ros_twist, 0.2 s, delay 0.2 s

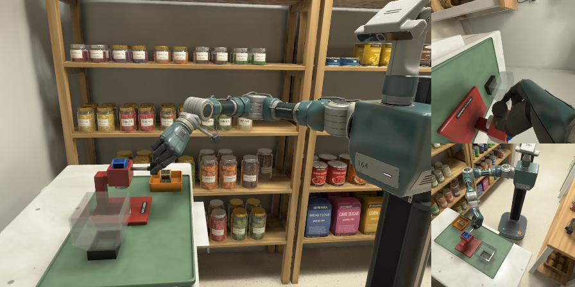R 632 -265 150, 69 -19 -70, 26 96 -1, 18, tips 15 24 124, 15 69 125, 6 45 63, -10 42 56, -22 41 51. Base. Camera 776 532 470, -36 -88 -30, -93 38 2

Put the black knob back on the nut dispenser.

twist: {linear: {x: 0.025, y: -0.007, z: -0.002}, angular: {x: 0.00, y: 0.00, z: 0.00}}
gripper: {position: 0.003}
thumb: {thumb_x: 0.000, thumb_y: 0.000, thumb_z: 0.000}
index: {index_x: 0.000, index_y: 0.000, index_z: 0.000}
middle: {middle_x: 0.000, middle_y: 0.000, middle_z: 0.000}
ring: {ring_x: 0.000, ring_y: 0.000, ring_z: 0.000}
little: {little_x: 0.000, little_y: 0.000, little_z: 0.000}
cmd_vel: {linear: {x: 0.000, y: 0.000}, angular: {z: 0.00}}
